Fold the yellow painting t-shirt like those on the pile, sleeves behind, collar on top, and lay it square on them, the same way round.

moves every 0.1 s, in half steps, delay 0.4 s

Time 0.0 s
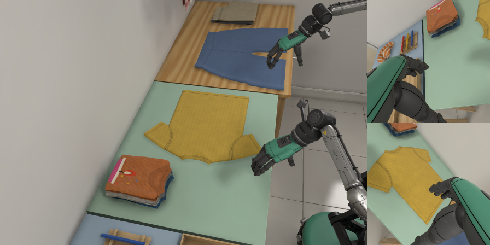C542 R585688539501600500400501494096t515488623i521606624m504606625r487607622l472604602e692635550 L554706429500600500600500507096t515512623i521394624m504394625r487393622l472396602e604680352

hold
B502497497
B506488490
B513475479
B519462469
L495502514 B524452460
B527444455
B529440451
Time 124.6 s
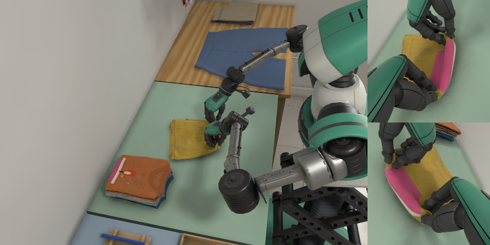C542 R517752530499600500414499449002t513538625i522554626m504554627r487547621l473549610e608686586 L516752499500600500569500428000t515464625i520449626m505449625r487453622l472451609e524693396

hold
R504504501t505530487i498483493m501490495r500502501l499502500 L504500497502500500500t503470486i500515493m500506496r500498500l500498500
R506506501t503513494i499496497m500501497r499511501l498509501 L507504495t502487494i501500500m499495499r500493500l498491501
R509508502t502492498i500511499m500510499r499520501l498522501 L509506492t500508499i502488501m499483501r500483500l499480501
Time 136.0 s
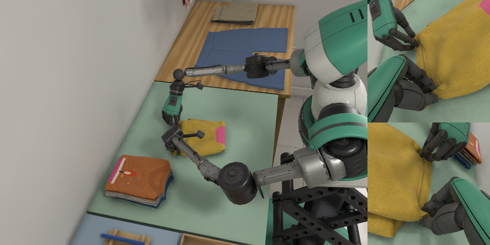C542 R473757534499600500467500406000t515536625i522550626m504550626r487547622l472549609e560700555 L475756493500600501508501400002t515465626i521448626m504448626r487453622l472451609e523694404

hold
hold
R502496502 L504500499
R507482503500502500500 L506488501
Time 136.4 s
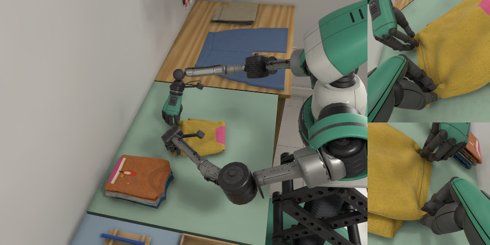C542 R473757534500600500467500406000t514536625i521551626m504549626r488547622l472549609e560700555 L475756493500600501508501400000t515463626i523449626m505448626r487453622l472451609e523694404

R511468504 L509474502
R515454505500502500500 L509462504498502500500
R519446503500502498500 L513454504
R523444504500504498500 L517452503500504500500
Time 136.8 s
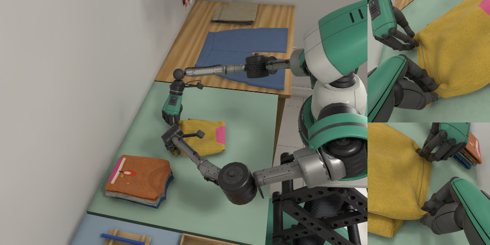C542 R474756534500600500467500406000t515537625i521551626m504549626r488547622l472549609e561700556 L475756493500600500508500400000t516463626i524449626m505448626r487453622l472451609e523693403

R529444505500506500500 L521452504500504500500
R538444505500506500500 L523450506500506500500
R542444506500506500500 L528452507500508500500
R544448506498506500500 L529452505500508500500e496476489
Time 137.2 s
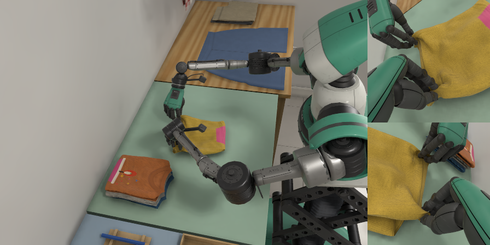C542 R477746535500600500465501406000t515537625i521551626m504549626r488547622l472549609e565698562 L478747494500600500507500400000t516463626i524449626m505447626r487453622l472451609e522690401

R545456504498508498500 L531458504500506498500e496476489
R543460502500508498500 L531462504500506498500
R541468501500508498500 L531470502500506498500
R537472501500506500500e535484526 L527472503500506500500
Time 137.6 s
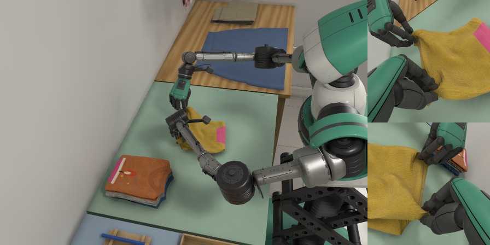C542 R485735536499600501461500408000t515537625i521551626m504549626r488547622l472549609e573697570 L483738495500600500502500400000t516463626i524449626m505447626r487453622l472451609e521686399

R533480500500504500500 L523478502500504500500
R524484500500504500500 L519484503500504500500
R514492499 L512492500
hold
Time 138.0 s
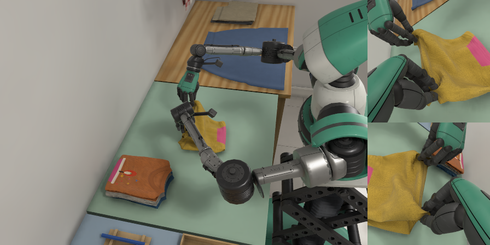C542 R493728536500600501456500410000t515537625i521551626m504549626r488547622l472549609e581694576 L489731496500600500498500400000t516463626i524449626m505447626r487453622l472451609e521683397

R500500500500500498500
hold
hold
hold
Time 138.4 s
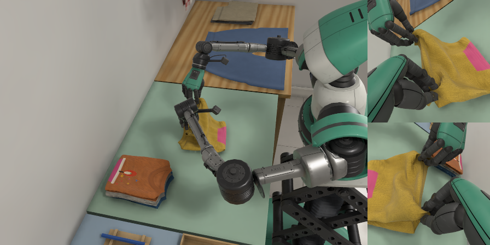C542 R497726536500600501454500411000t515537625i521551626m504549626r488547622l472549609e584693578 L491729496500600500496500400000t516463626i524449626m505447626r487453622l472451609e521682396

R508492500 L506492501
R518486499500502500500 L512484500
R528478497 L520476498500502500500
R534474496498502500500 L524474496
R540472495498504500500 L530470496500504500500
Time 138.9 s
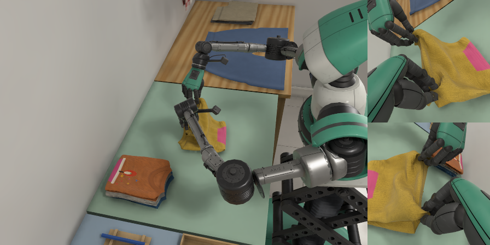C542 R497726536500600501454501411000t515537625i521551626m504549626r488547622l472549609e584693578 L492728496500600500496500400000t516463626i524449626m505448626r487453622l472451609e521682396

R544472494 L534470496
R550472493500504500500 L540470495500504500500
R554474494500504500500 L542472494500504500500
R556478494500506500500 L546474494
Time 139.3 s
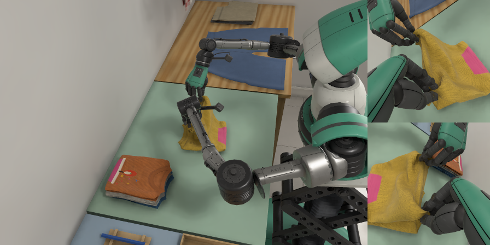C542 R503721535500600500452500412000t515537625i521551626m504549626r488547622l472549609e590690581 L496723496500600500495500400000t516463626i524449626m505447626r487453622l472451609e521680394

R555480492 L548476493500504500500e501484484
R555484492500504498500 L545480492
R553486492500504498500 L543484492500504498500
R549490491498504498500 L541488492
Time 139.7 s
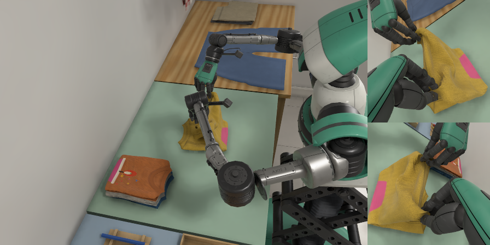C542 R512716534500600500450500413000t515537625i521551626m504549626r488547622l472549609e600685585 L503718495500600500493500400000t516463626i524449626m505447626r487453622l472451609e521678391

R543492492498504500500 L537490493
R535496493500504500500 L531492494500502500500
R528498495 L526494495
R516498497 L514498497
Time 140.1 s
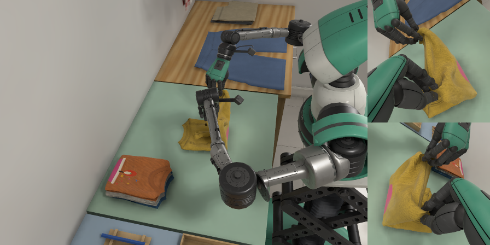C542 R523713532500600500447500415000t515537625i521551626m504549626r488547622l472549609e610677588 L512715494500600500490500400000t516463626i524449626m505447626r487453622l472451609e521676388

hold
hold
hold
hold
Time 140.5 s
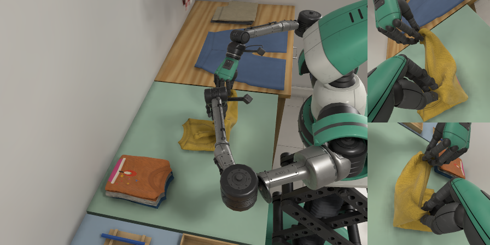C542 R530712531500600500445500416000t515537625i521551626m504549626r488547622l472549609e616670588 L519713493500600500489500401000t516463626i524449626m505447626r487453622l472451609e522675387

hold
R498506500 L502504500
R496512503 L500510500
R494518503 L500516500500502500500
